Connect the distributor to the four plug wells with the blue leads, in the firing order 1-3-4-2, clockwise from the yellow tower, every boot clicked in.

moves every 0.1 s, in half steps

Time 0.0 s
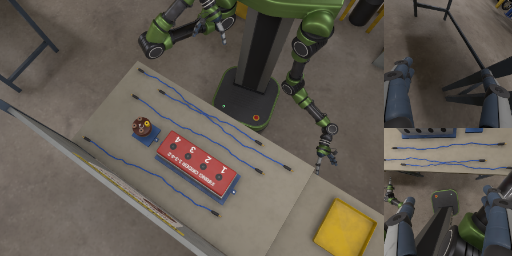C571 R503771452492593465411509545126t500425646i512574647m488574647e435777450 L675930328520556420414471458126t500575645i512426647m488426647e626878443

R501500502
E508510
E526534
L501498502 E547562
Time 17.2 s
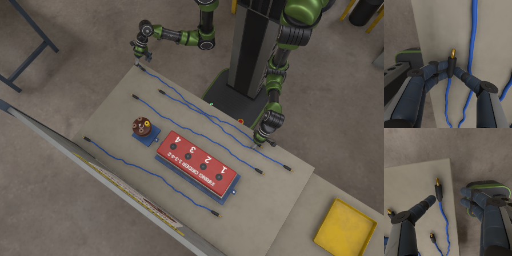C571 R405862480496600493561508579045t500469645i512531646m488530647e500839501 L565868353502600502433503426008t500518643i512493646m488494645e592839446

R501538502523508484500t500505500i500496500m500495500
R501534502515506490500t500505500i500496500m500495500
R501526502t500502500i500496500m500495500
R505526504t500500501i500496500m500495500
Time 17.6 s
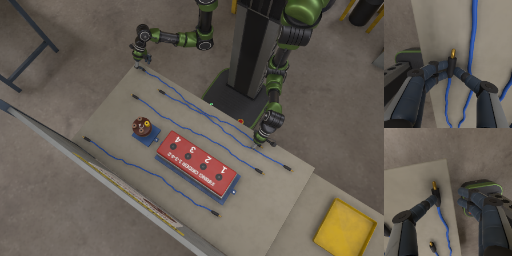C571 R405865479500600501563499577038t500470645i512526646m488525647e497839501 L565868354501600502433502426008t500518643i512493646m488494645e592839446

R506526505t500500501i500496501m500495500
Rt500499501i500496501m500495500
Ri500495500m500495500
Ri500494500m500495500
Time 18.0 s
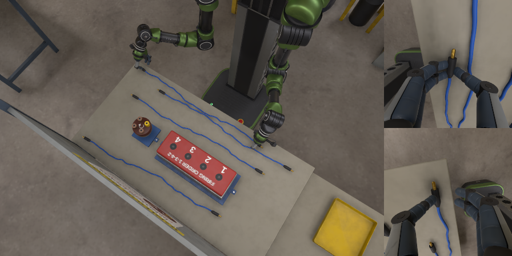C571 R405866479499600500563500577033t500469645i512521647m488519647e497839501 L565868354501600502433502426008t500518643i512493646m488494645e592839446

Rt500499501i500494500m500495500
Ri500495500m500495500
Rt500499501i500494500m500495500
Rt500498501i500494500m500495500
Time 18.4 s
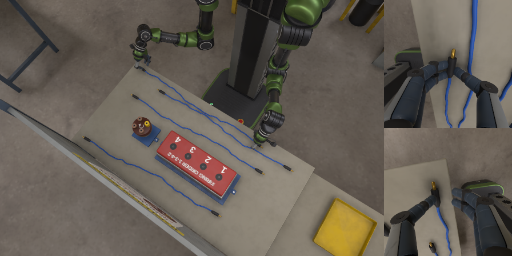C571 R405866479499600500563500577028t500469644i512515647m488513647e497839501 L565868354501600502433502426008t500518643i512493646m488494645e592839446

Ri500494500m500495500
Ri500494500m500494500
Ri500494500m500494500
Rt500498502i500494500m500495500
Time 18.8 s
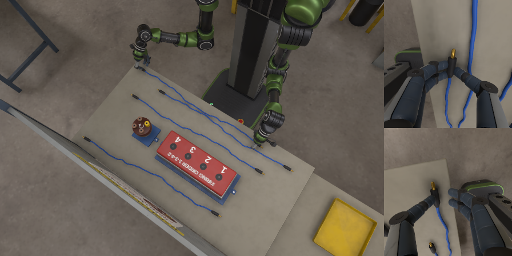C571 R405866479499600500563500577023t500467644i512508647m488507647e497839501 L565868354501600502433502426008t500518643i512493646m488494645e592839446

Rt500503501i500496498m500497498
Rt500515498i500490495m500490495
Rt500515498m500492496
Rt500509500i500497499m500497499
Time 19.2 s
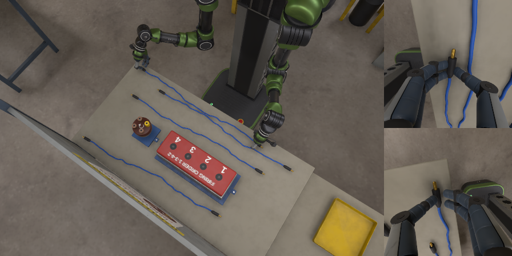C571 R405866479499600500563501577010t500472643i512499643m488499643e497839501 L565868354501600502433502426008t500518643i512493646m488494645e592839446

Rt500507500m500499500 Lt500472486
Rt500508500i500501500
Rt500509499i500499499m500499499
Ri500498499m500499499
Rt500510499i500498499m500498499
Rt500511498i500498499m500498499
